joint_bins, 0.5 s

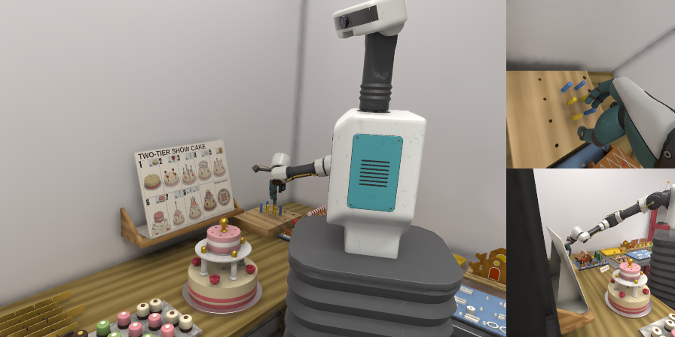R joints -12 68 74 30 -58 77, 323 -764 144, -3 -5 -100, 26 -96 4, 42, tips 15 18 124, 24 75 125, 6 76 125, -10 40 66, -21 39 60. Torso joints 445. Base. Camera 69 837 691, 21 -95 -25, -97 -23 4

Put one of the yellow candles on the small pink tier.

137 120 116 120 133 128 112 128 128 128 128 128 128 128 128 128 128 128 128 128 128 128 128 128 128 128
